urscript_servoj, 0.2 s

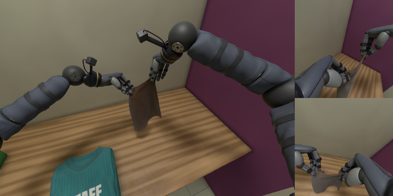R joints 94 28 -71 101 67 -85 73, 568 -21 437, -1 26 -97, 100 4 0, 0, tips 14 37 125, 23 49 125, 3 49 126, -12 47 122, -28 49 110. L joints 66 49 -56 102 98 -49 38, 555 79 377, -22 -73 -64, -94 33 -6, 1, tips 21 -38 125, 22 -57 127, 4 -52 125, -13 -47 121, -28 -49 110. Torso joints 782. Base. Head 0 41. Camera 135 0 702, 75 0 -66, 0 -100 0
servoj([1.6433, 0.4912, -1.2314, 1.7566, 1.1671, -1.4789, 1.2803]) # right
rq_move(255) # right
set_thumb([0.014, 0.037, 0.125]) # right
set_index([0.023, 0.049, 0.125]) # right
set_middle([0.003, 0.049, 0.126]) # right
set_ring([-0.012, 0.047, 0.122]) # right
set_little([-0.028, 0.049, 0.110]) # right
servoj([1.1440, 0.8626, -0.9827, 1.7773, 1.7073, -0.8507, 0.6588]) # left
rq_move(253) # left
set_thumb([0.021, -0.038, 0.125]) # left
set_index([0.022, -0.057, 0.127]) # left
set_middle([0.004, -0.052, 0.125]) # left
set_ring([-0.013, -0.047, 0.121]) # left
set_little([-0.028, -0.049, 0.110]) # left
set_torso([0.782])
set_base([0.000, 0.000, 0.0000])
set_head([0.0012, 0.7212])

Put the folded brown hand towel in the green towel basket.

servoj([1.6434, 0.4920, -1.2303, 1.7568, 1.1683, -1.4790, 1.2797]) # right
set_thumb([0.017, 0.058, 0.117]) # right
set_index([0.019, 0.038, 0.121]) # right
set_middle([0.004, 0.043, 0.123]) # right
set_little([-0.028, 0.050, 0.109]) # right
servoj([1.1439, 0.8628, -0.9825, 1.7773, 1.7082, -0.8516, 0.6573]) # left
rq_move(255) # left
set_thumb([0.016, -0.042, 0.122]) # left
set_index([0.021, -0.056, 0.125]) # left
set_middle([0.004, -0.059, 0.125]) # left
set_ring([-0.013, -0.059, 0.122]) # left
set_little([-0.031, -0.058, 0.111]) # left
set_base([0.000, 0.000, -0.0001])
set_head([0.0024, 0.7210])
